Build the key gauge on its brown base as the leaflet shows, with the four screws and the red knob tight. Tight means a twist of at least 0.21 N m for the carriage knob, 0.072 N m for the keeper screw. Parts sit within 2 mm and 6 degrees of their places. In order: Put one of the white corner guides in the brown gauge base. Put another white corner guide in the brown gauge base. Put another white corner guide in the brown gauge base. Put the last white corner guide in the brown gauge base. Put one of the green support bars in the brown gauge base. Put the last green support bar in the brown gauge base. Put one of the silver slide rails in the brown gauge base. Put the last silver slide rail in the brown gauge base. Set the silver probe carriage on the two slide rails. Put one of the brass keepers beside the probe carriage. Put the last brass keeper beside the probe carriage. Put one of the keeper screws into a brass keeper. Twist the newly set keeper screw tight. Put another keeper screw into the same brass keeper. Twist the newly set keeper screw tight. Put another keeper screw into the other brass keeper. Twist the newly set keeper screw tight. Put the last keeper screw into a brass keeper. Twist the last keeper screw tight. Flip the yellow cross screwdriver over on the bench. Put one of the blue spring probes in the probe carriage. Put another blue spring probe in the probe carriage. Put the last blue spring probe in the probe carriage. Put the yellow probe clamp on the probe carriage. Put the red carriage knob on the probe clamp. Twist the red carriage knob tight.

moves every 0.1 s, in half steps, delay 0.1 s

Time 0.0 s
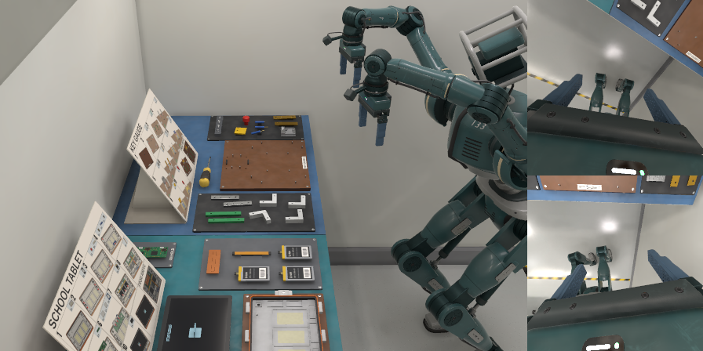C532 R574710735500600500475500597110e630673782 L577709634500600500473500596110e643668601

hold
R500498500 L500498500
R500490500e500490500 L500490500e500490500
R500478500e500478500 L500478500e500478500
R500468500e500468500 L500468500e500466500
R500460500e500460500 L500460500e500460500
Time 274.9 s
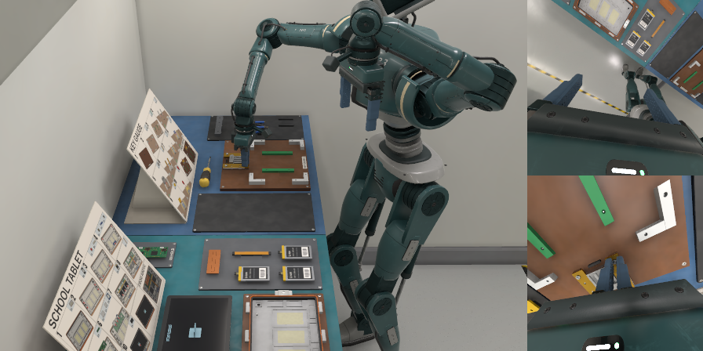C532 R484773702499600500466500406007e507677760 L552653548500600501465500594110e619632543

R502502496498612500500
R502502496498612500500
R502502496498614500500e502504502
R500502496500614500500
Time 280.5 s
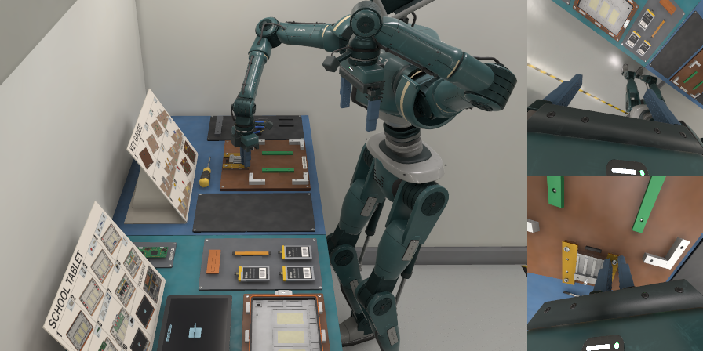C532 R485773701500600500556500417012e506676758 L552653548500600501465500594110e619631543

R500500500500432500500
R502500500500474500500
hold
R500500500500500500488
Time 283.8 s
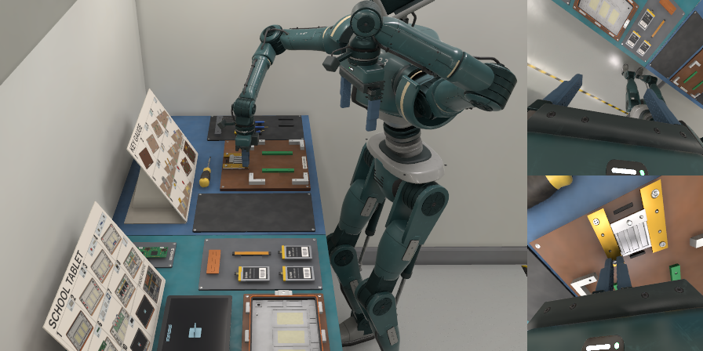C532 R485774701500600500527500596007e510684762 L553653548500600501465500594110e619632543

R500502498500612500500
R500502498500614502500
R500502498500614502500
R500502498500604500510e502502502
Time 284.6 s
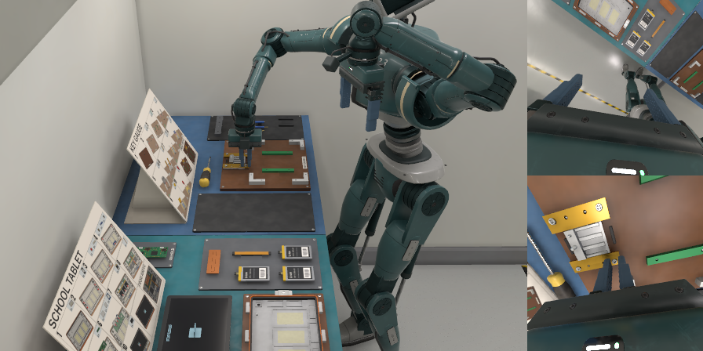C532 R485774701500600500600500497012e511686763 L552653548500600501465500594110e619632543

hold
hold
R500500500502454500500
R500498500500408500500
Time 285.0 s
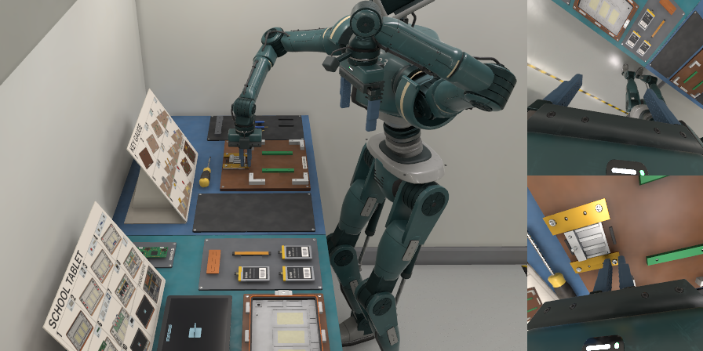C532 R485774701500600500600500499012e511686763 L552653548500600501465500594110e619632543

R500498500500388500500
R500498500500388500500e496488500
R500498500500388500500
R500500500500390500500
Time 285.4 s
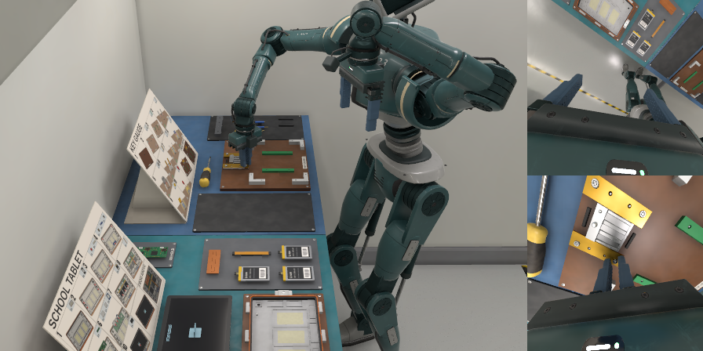C532 R485773701500600500570500572012e511685763 L552653548500600501465500594110e619632543

R500500500500388500500
R500500500500390500500e494488495
R500500500500388500500
R500500500500388500500
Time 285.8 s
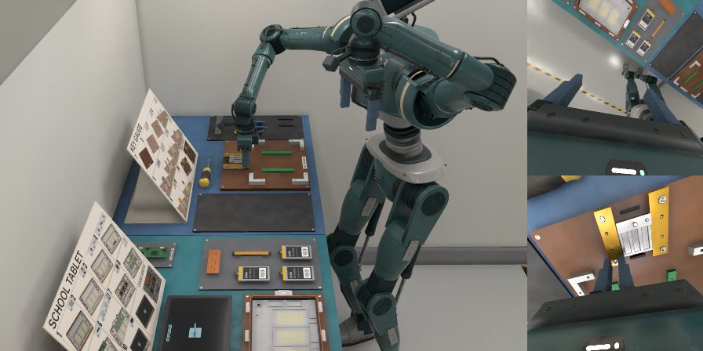C532 R485773701500600500496500600012e510683762 L552653548500600501465500594110e619632543

R500500500500388498500
R500500500500388500500e493492491
R498500500500388500500
R500500498500388500500
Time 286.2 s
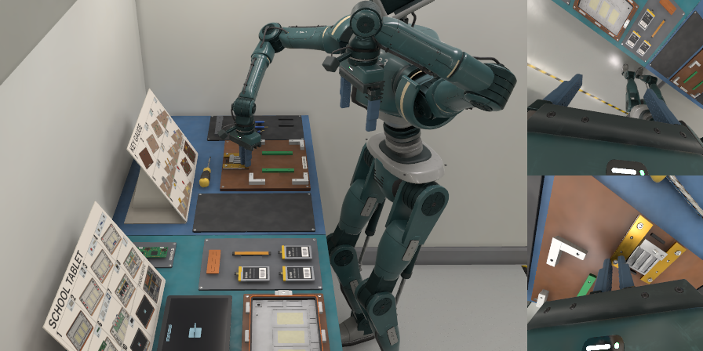C532 R485773701500600500424500565012e509681762 L552653548500600501465500594110e619632543

R500500500500388500500
R502500500500388500500e494486495
R500500500500388500500
R498500500500388500500
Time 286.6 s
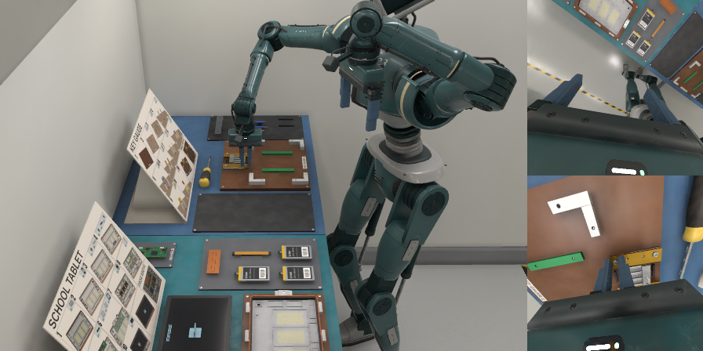C532 R485773701500600500401500489012e508680761 L552653548500600501465500594110e619632543

R500500502500388500500
R500500500500388500500e495490493
R500500500500388500500
R500500500500388500500
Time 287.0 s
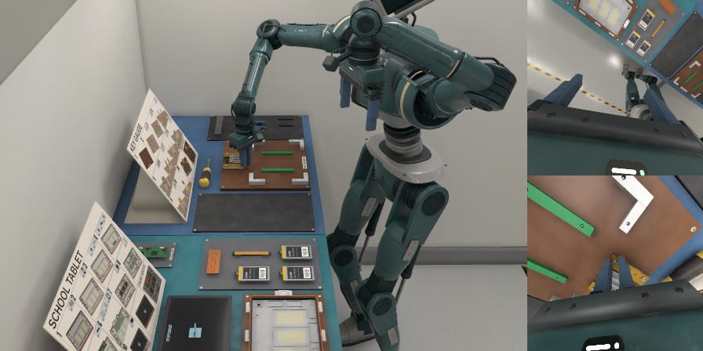C532 R485773701500600500440500420012e507678760 L552653548500600501465500594110e619632543

R500500500500388500500
R500500500500388500500e495490493
R500500500500388500500
R500500500500388500500
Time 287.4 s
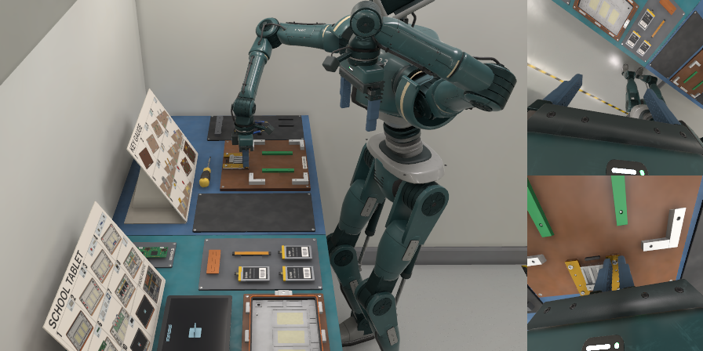C532 R485773701500600500518500402012e507676759 L552653548500600501465500594110e619632543

R500502500500388500500
R500502500500396500500e496490496
R500502500500434500500
R500500500500474500500
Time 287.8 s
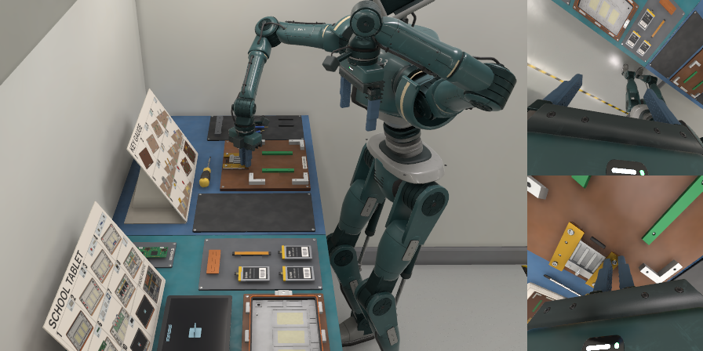C532 R485773701500600500581500441012e506675758 L552653548500600501465500594110e619632543

hold
R500500500500500500488
hold
hold
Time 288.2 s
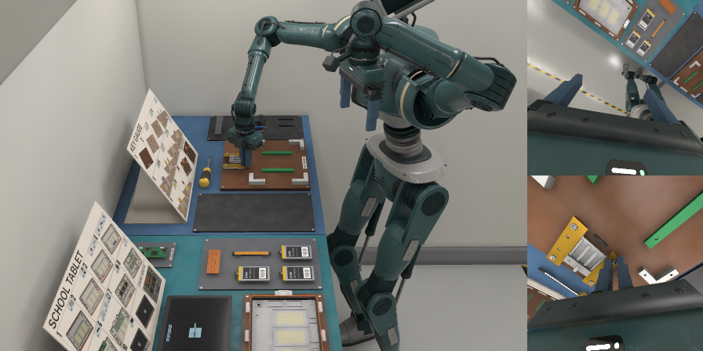C532 R485774701500600500584500445008e506674758 L552653548500600501465500594110e619632543

hold
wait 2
R500500498498546500500
R500500498498592500500
R500500498500612500500e502506502
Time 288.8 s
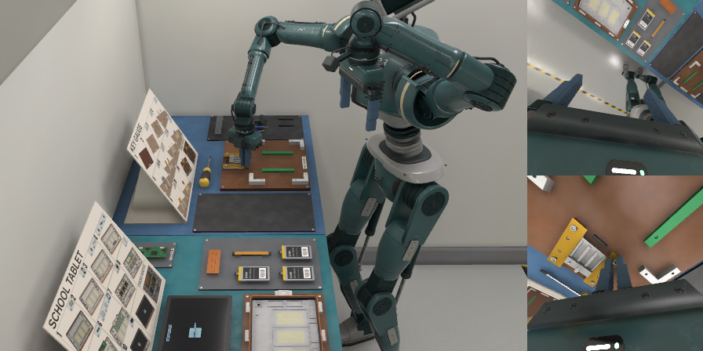C532 R485774701500600500577500436008e506675758 L552653548500600501465500594110e619632543

R502500498500612500500
R502500498500614500500
R502500498498614500500e504508504
R502500498498614500500
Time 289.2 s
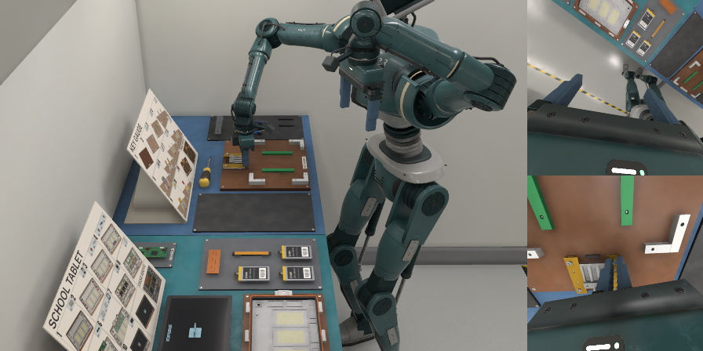C532 R484774701500600501507501400008e507677759 L552653548500600501465500594110e619632543

R502500498500612500500
R502500498500612500500
R502500498498614500500e502508500
R500500496498614500500
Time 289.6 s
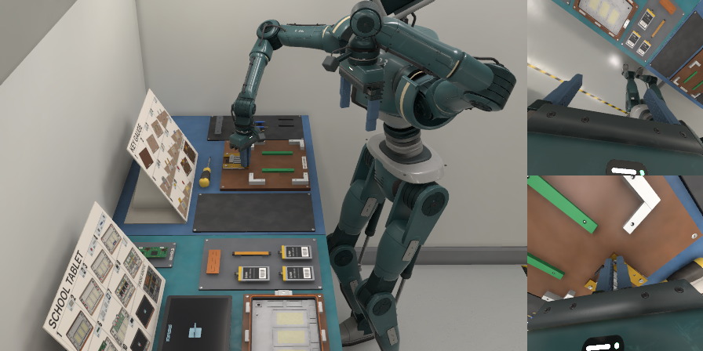C532 R485774702500600501431500427008e508678760 L552653548500600501465500594110e619632543

R500500496498614500500
R500500496500614500500e504508504
R500500496500614500500
R500500496498614500500
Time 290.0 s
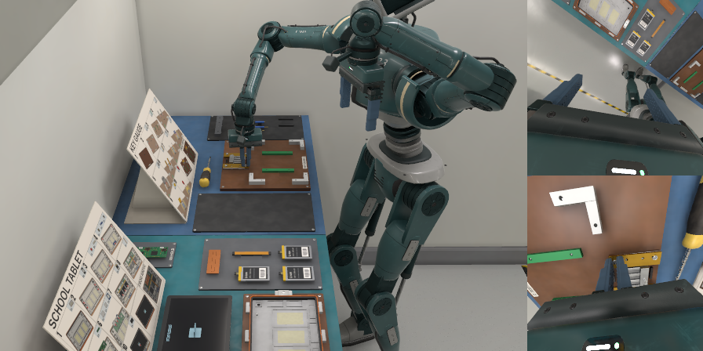C532 R485774702500600501400500500008e508680761 L552653548500600501465500594110e619632543

R500500496498614502500e505506507
R500500496498614502500
R500500496498614500500
R500500496498612500500e502508500
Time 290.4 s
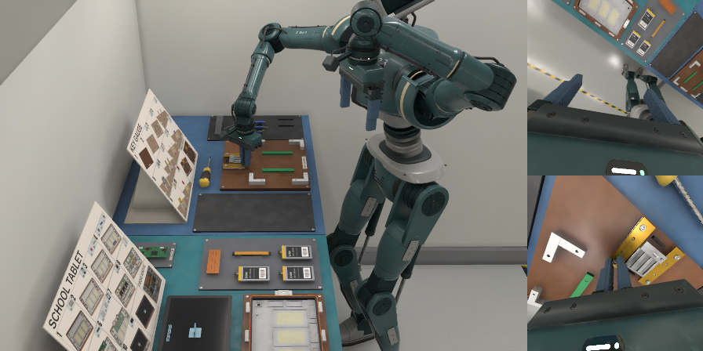C532 R485774702500600500433499574008e509682761 L552653548500600501465500594110e619632543

R500500498498612500500
R500500498500612500500
R500500498500614500500e502506500
R500500498500614500500
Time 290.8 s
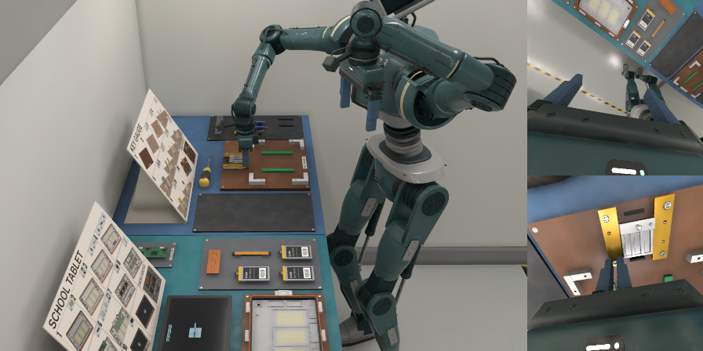C532 R485774701500600500507500600008e510684762 L552653548500600501465500594110e619632543

R500500498500614502500
R500500498500610502500
R500500498498612500500e504508502
R500500498498612500500
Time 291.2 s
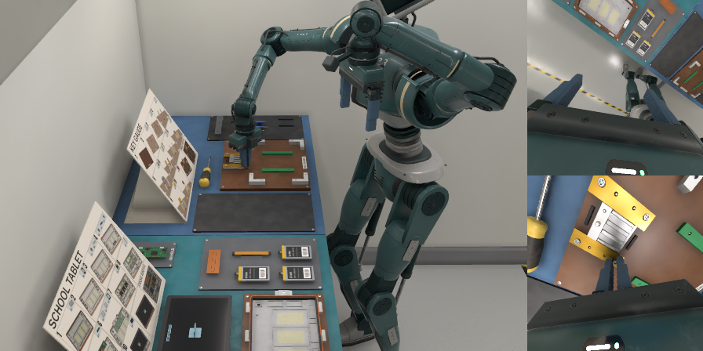C532 R485774701500600501578500562008e511685763 L552653548500600501465500594110e619632543

R500500498500606500510
R500500498500568500504
hold
hold
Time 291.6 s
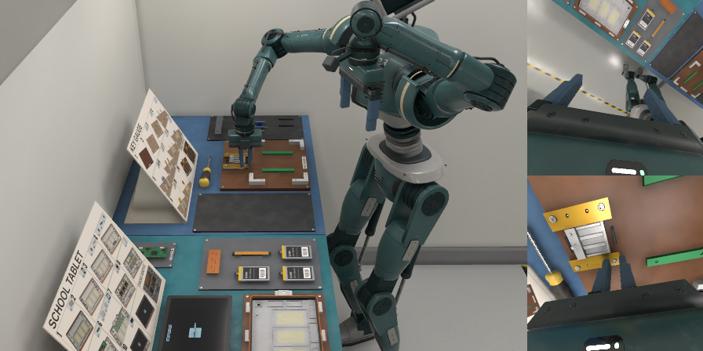C532 R485774701500600500600500498012e512687763 L552653548500600501465500594110e619632543

hold
hold
hold
R500498500500456500500e496488500
R500496500500410500500
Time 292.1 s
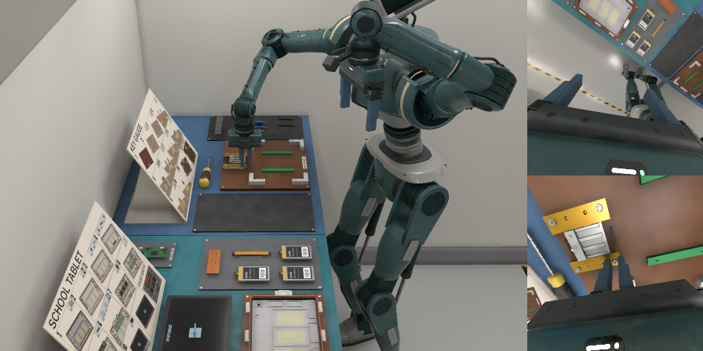C532 R485774701500600500600500497012e512687763 L552653548500600501465500594110e619632543

R500496500500390500500
R500500500500388500500
R498500500498388500500e496490498
R500500500500388500500
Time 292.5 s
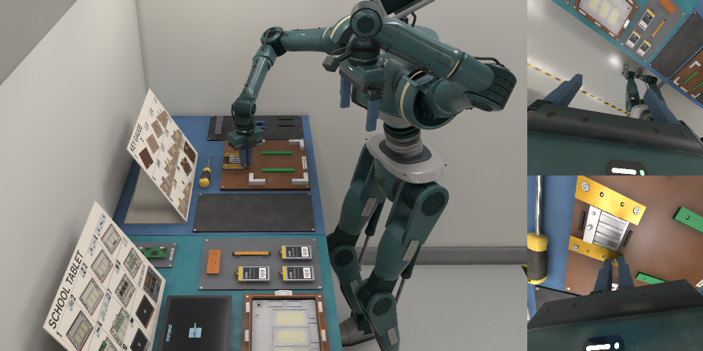C532 R485773701500600500577500564012e511685763 L552653548500600501465500594110e619632543

R500500500500390500500
R500500500500388500500e494490495
R500500500500388500500
R500500500500388500500
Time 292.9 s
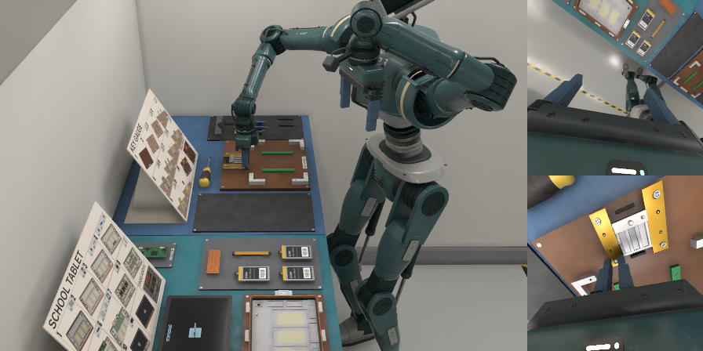C532 R485773701500600500506500600012e510683762 L552653548500600501465500594110e619632543

R500500500500386500500
R500500500500388500500e494490495
R500500500500388500500
R500500500500388500500
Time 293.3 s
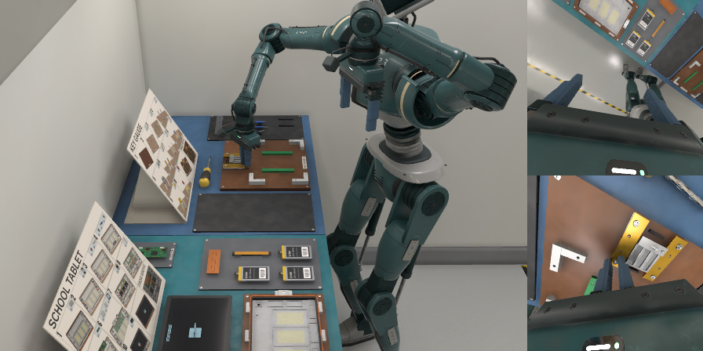C532 R485773701500600500431500573012e509681762 L552653548500600501465500594110e619632543

R500500500500388500500
R500500500502388500500e494486495
R500500500502386500500
R500498500500388500500
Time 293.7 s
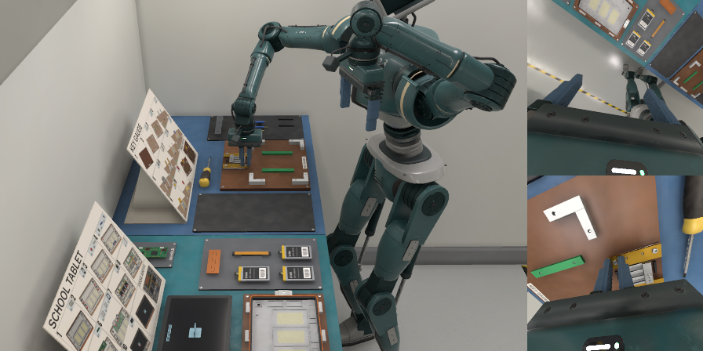C532 R485773701500600500400500499012e508680761 L552653548500600501465500594110e619632543

R500500500500388500500
R500500500500388500500e495492493
R500500500500390500500
R500500500500390500500
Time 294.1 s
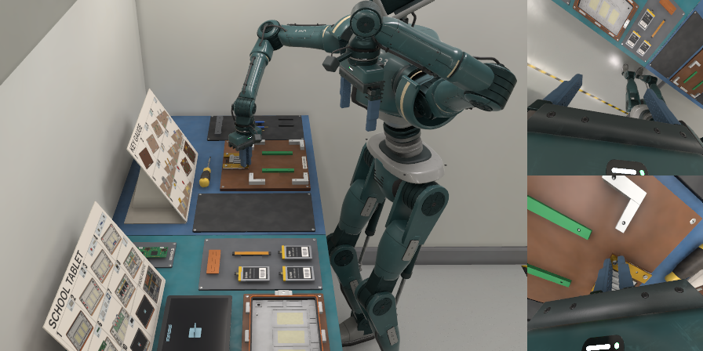C532 R485773701500600500432500426012e508678760 L552653548500600501465500594110e619632543

R500500500500388500500e495488493
R500500500500386500500
R500500500500386500500
R500502500500390500500
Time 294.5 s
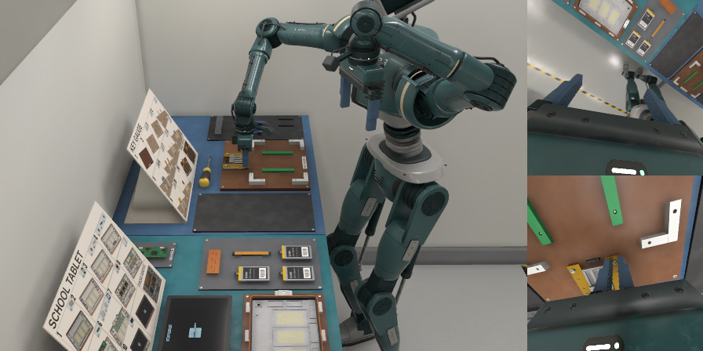C532 R485773701500600500508500400012e507676759 L552653548500600501465500594110e619631543

R500502500500388500500
R500502500500396500500e493490489
R500502500500434500500
R498500500500474500500
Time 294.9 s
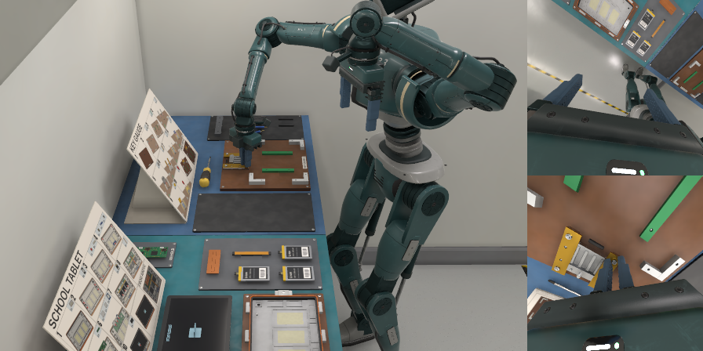C532 R485774701500600500577500436012e506675758 L552653548500600501465500594110e619632543

hold
R500500500500502500488
hold
hold
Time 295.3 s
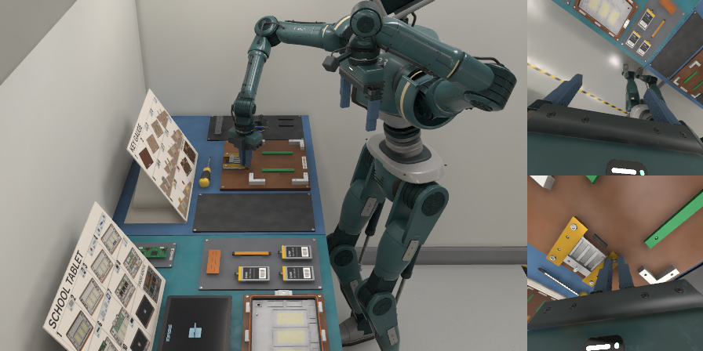C532 R485774701500600500583500445011e506674758 L552653548500600501465500594110e619632543

hold
hold
hold
R502500500500544500500
R502500500500590500500
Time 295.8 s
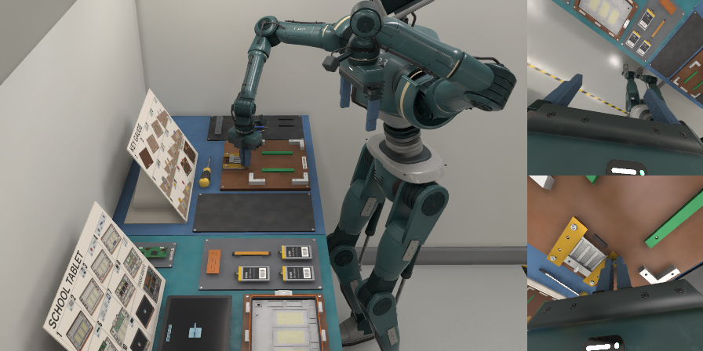C532 R484774701500600500581500442007e506674758 L552653548500600501465500594110e619632543

R502500498500610500500
R502500498500612500500e502506502
R502500498500614500500
R502502498500614500500
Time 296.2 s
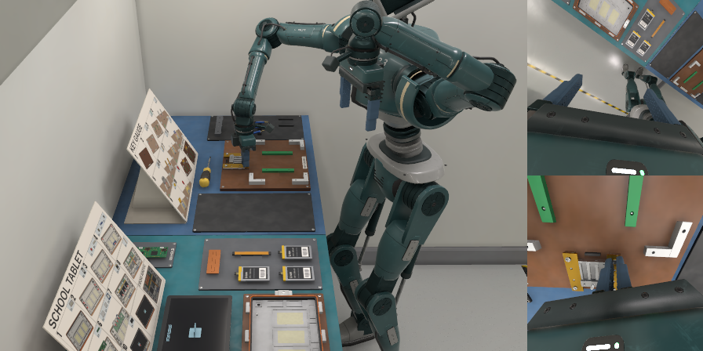C532 R484774701500600500516500401007e506676759 L552653548500600501465500594110e619632543

R502500498498612500500
R502500498498612500500e504506504
R502502496498614500500
R502502496500614500500
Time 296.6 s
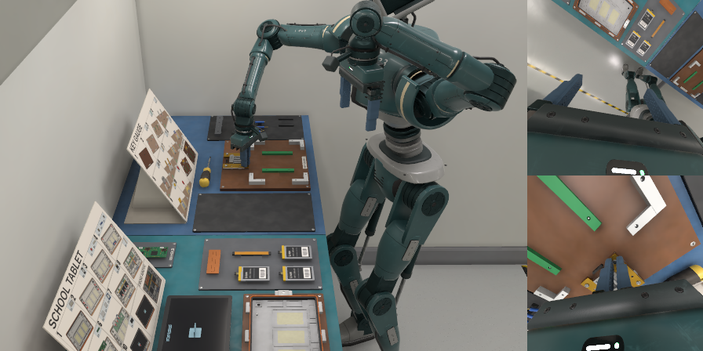C532 R484774702500600500439500421007e507678760 L552653548500600501465500594110e619632543

R502502496500612500500
R502502496498614500500e502504502
R500502496498614500500
R500502496498612500500
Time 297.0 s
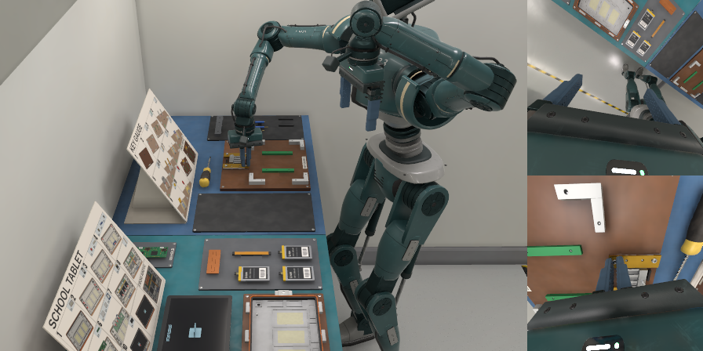C532 R485774702500600501400500491007e508679760 L552653548500600501465500594110e619632543

R500502496498612500500
R500502496498614500500e504510502
R500502496498612502500
R500502496498612502500
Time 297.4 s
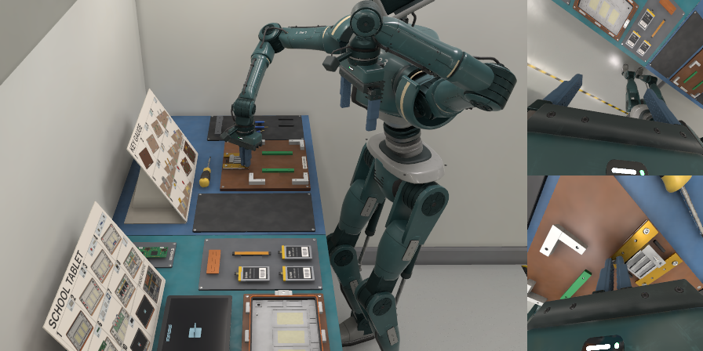C532 R485774702500600501425500566007e509681761 L552653548500600501465500594110e619632543

R500502496498614500500e502508500
R498502496500612500500
R498502496500612500500
R498502498500612502500
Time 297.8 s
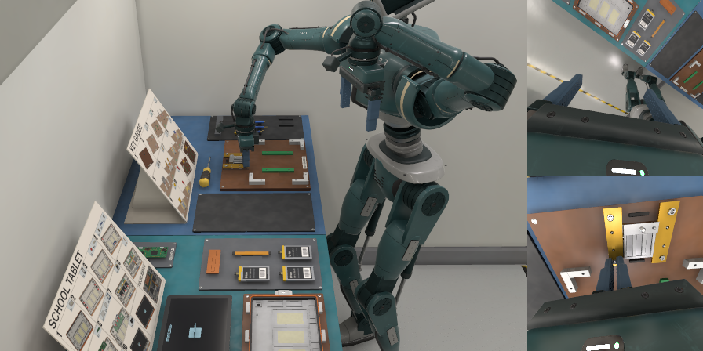C532 R485774702500600501496499600007e510683762 L553653548500600501465500594110e619632543

R498502498498614502500e504506502
R498500498498612502500
R498502498500614500500
R498502498500614500500
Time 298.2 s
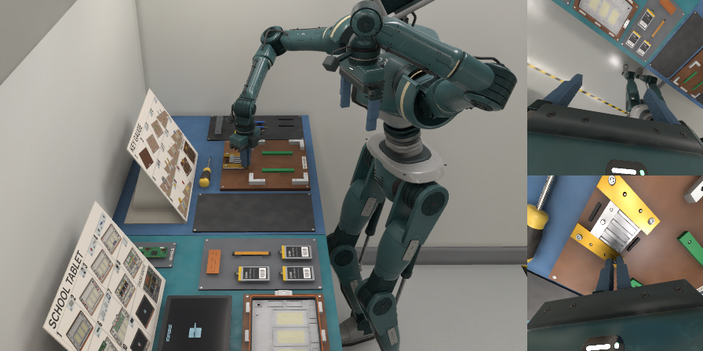C532 R485774701500600500571500570007e511685763 L552653548500600501465500594110e619631543

R500502498500612500500e502504502
R500500498500604502510
R500500500500564502505
R500500500500526500500
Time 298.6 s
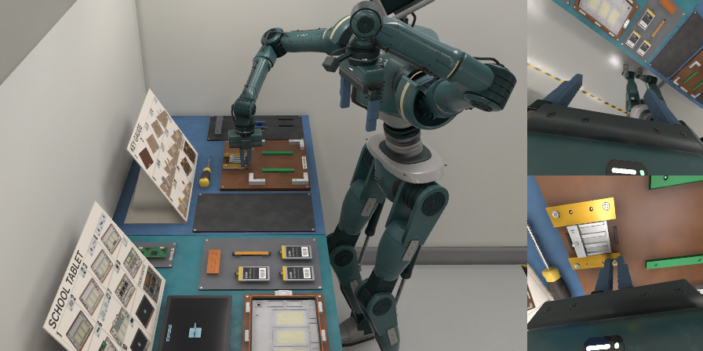C532 R485774701500600500600500502013e511686763 L552653548500600501465500594110e619632543

hold
hold
hold
R500498500500454500500
R500498500500410500500
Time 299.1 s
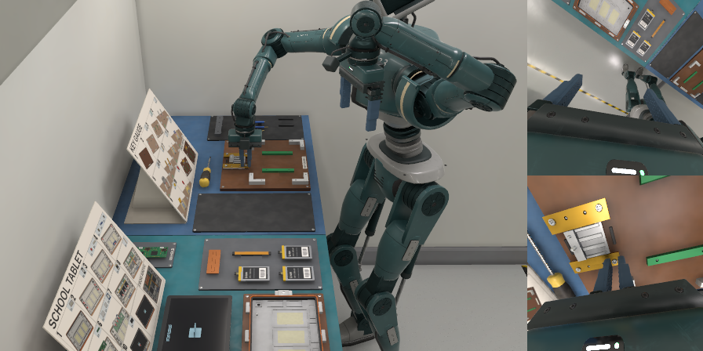C532 R485774701500600500600500497012e511687763 L552653548500600501465500594110e619632543

R500496500500388500500
R500498502500388500500e496486500
R500500502500390500500
R498500500500388500500
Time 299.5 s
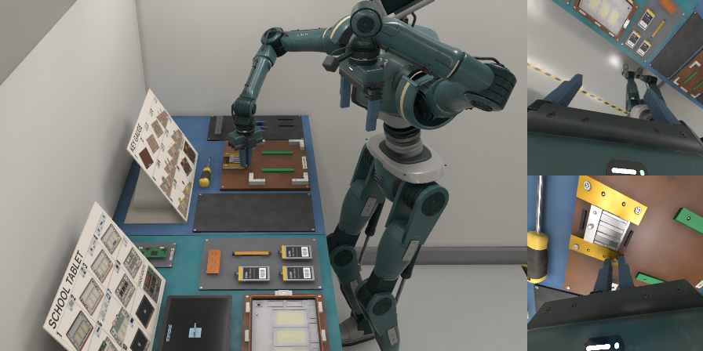C532 R485773701500600500576500565012e511685763 L552653548500600501465500594110e619632543

R500500500500388498500
R500498500500388498500e494490495
R500500500500388500500
R500500498500388500500
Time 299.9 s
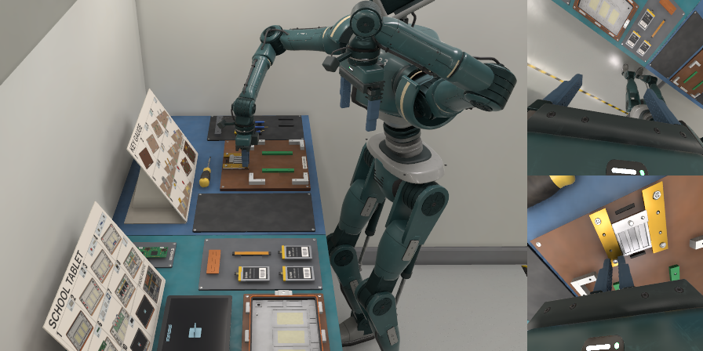C532 R485773701500600500505500600012e510683762 L552653548500600501465500594110e619632543

R500500500500388500500e494490495
R500500500500390500500
R500500500500388500500
R500500500500388500500e495492493
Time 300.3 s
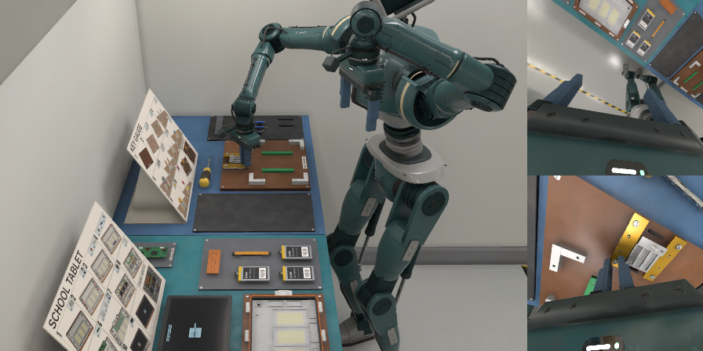C532 R485773701500600500431500572012e509681762 L552653548500600501465500594110e619632543

R500500500500388500500
R500500500500390500500
R500500500500388500500
R500500500500388500500e493488491
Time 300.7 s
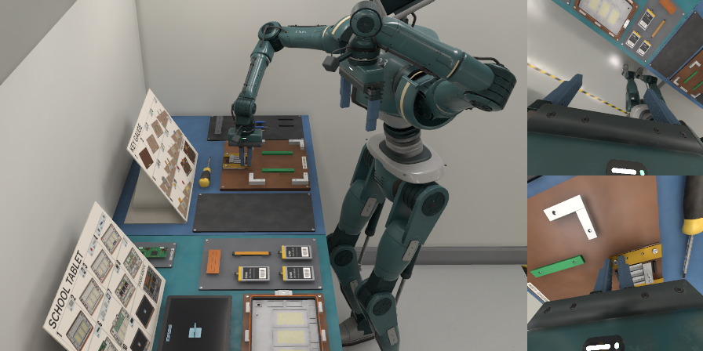C532 R485773701500600500400500499012e509680761 L552653548500600501465500594110e619632543

R500500500500388500500
R500500500500388500500
R500500500500388500500
R500500500500388500500
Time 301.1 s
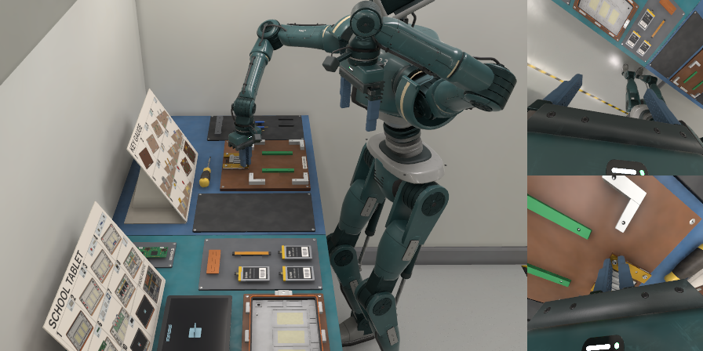C532 R485773701500600500433500426012e508678760 L552653548500600501465500594110e619632543

R500500500500388500500e495490493
R500500500500388500500
R500500500500390500500
R500502500500388500500e495488493
